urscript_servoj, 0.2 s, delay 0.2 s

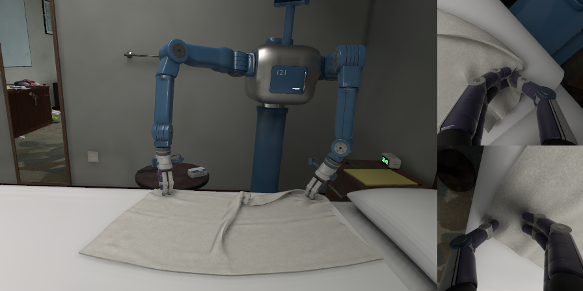R joints 110 57 89 -48 -17 -34, 398 -516 599, 5 3 -100, 90 44 6, 38, tips 0 -28 146, 12 28 146, -12 27 147. L joints 103 -13 98 66 -26 -98, 416 80 604, -19 -32 -93, -70 71 -10, 0, tips 0 10 147, 12 -6 148, -12 -7 148. Torso joints 637. Camera 1496 -356 1101, -96 4 -27, 3 100 5
servoj([1.9204, 0.9963, 1.5603, -0.8462, -0.2881, -0.5983]) # right
rq_move(178) # right
set_thumb([0.000, -0.028, 0.146]) # right
set_index([0.012, 0.028, 0.146]) # right
set_middle([-0.012, 0.027, 0.147]) # right
servoj([1.8032, -0.2280, 1.7034, 1.1449, -0.4527, -1.7158]) # left
rq_move(255) # left
set_thumb([0.000, 0.010, 0.147]) # left
set_index([0.012, -0.006, 0.148]) # left
set_middle([-0.012, -0.007, 0.148]) # left
set_torso([0.637])

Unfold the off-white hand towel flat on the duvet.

servoj([1.9013, 0.9678, 1.5470, -0.7795, -0.2817, -0.6379]) # right
rq_move(207) # right
set_thumb([0.000, -0.019, 0.146]) # right
set_index([0.012, 0.021, 0.147]) # right
set_middle([-0.012, 0.020, 0.147]) # right
servoj([1.8019, -0.2282, 1.7007, 1.1422, -0.4525, -1.7122]) # left
set_thumb([0.000, -0.018, 0.130]) # left
set_index([0.012, 0.016, 0.136]) # left
set_middle([-0.012, 0.016, 0.135]) # left
